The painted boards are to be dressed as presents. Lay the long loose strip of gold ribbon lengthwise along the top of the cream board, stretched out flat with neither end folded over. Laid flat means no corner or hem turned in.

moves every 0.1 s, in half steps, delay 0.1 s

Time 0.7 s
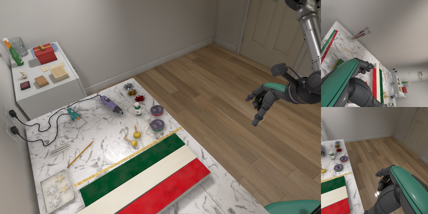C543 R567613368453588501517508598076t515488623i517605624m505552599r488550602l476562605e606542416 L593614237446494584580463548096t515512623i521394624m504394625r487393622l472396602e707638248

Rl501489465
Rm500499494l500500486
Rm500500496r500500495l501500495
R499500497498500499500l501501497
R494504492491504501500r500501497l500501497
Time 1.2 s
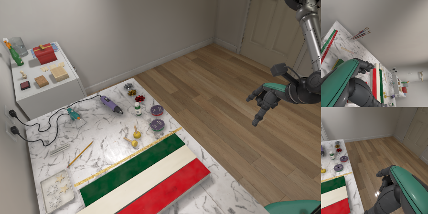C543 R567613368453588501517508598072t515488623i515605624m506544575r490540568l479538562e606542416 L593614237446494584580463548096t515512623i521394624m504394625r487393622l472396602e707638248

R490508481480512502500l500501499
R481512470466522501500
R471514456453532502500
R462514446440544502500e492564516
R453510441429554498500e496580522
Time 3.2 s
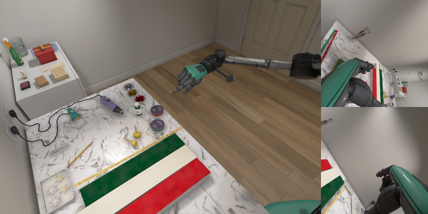C543 R514630418429568480454434440072t515488623i515606624m506544575r490540567l479539560e635613422 L593614237447494584580463548096t515512623i521394624m504394625r487393622l472396602e707638248

R527544580472534490500
R515524541487518495500
R505510515496508499500
hold
R501500498
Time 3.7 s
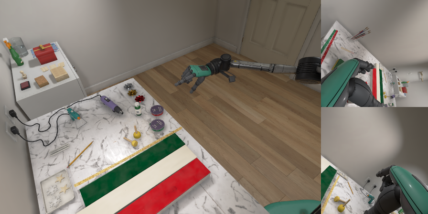C543 R518638433430569482439429464072t515488623i515606624m506544575r490540567l479539560e641617420 L593614237446494584580463548096t515512623i521394624m504394625r487393622l472396602e707638248

hold
R500500500
R500508500e500500506 L500508500e503508497
R500518500e503508510 L500520500e505518493
R500530500e503520510 L500534500e505532491
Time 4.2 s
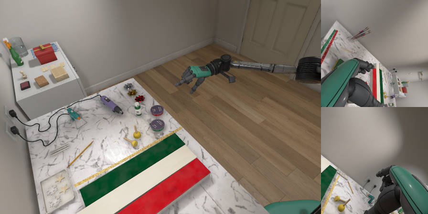C543 R518640433430569482439429464072t515488623i515606624m506544575r490540567l479539560e642618421 L593616237446494584580463548096t515512623i521394624m504394625r487393622l472396602e708640247

R500538500e501528509 L501540498e505540491
R498548499e500534506 L501548498e505544493
R500552500e499538504 L500554500e504546495
R500550500e499538502 L498552499e504546495
R500546500e499538502 L500546500e503544492
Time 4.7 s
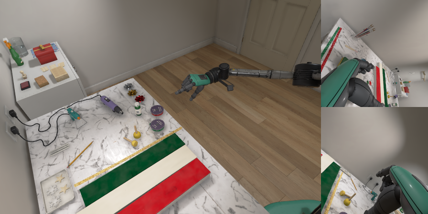C543 R518651433430569482439429464072t515488623i515606624m506544575r490540567l479539560e642624423 L593628237447494584580463548096t515512623i521394624m504394625r487393622l472396602e709648246

R500542500e499536502 L500542500501500498500e503544492
R500538500503500499500e499536502 L500540500e502544494
R500540500e499536502 L500540500e502544494
R500540500500500500500e499536502 L500540500e502544494
R500542500e498538499 L500542500e502546494
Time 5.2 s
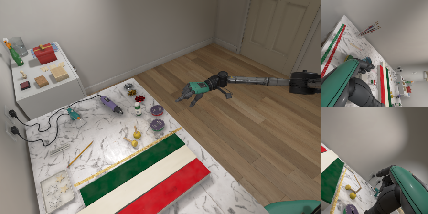C543 R518664433431570483439430463072t515488623i515606624m506544575r490540567l479539560e642636423 L593640237446495584579462548096t515512623i521394624m504394625r487393622l472396602e710662244

R500542500e498538499 L501542498e502546494
R500544500e498538499 L501546498e503546492
R500544500e498538499 L500544500e503546492
R500542500e499538497 L500542500e503546492
R500540500e499538497 L500540500e503546492
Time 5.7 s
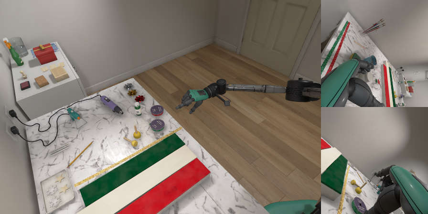C543 R518675433431570483439430463072t515488623i515606624m506544575r490540567l479539560e641646423 L593652236446495584579462548096t515512623i521394624m504394625r487393622l472396602e710674242

R500540500e499538497 L500542500e503546492
R500540500e499538497 L500542500e503546492
R500540500e499536497 L500540500e503546491
R500540500e498536499 L500538500e504546489
R502536501e498536499 L500536500e505546487
